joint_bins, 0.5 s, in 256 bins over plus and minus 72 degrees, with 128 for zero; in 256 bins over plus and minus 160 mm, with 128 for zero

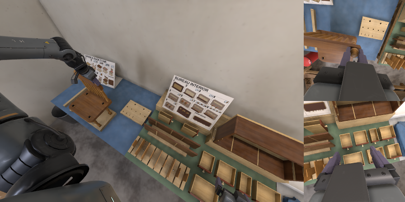R joints -18 1 3 140 -14 -86 -2, 410 -248 386, 60 -3 -80, 19 -97 18, 94. L joints 19 122 -54 103 -43 20 109, 282 679 455, 17 4 -98, 26 -97 0, 26. Torso joints 577. Base. Head 46 57. Camera 209 50 997, 38 39 -84, 72 -69 0

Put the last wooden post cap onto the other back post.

128 128 128 128 128 128 128 255 128 126 127 128 129 126 128 0 128 128 128 128 128 128
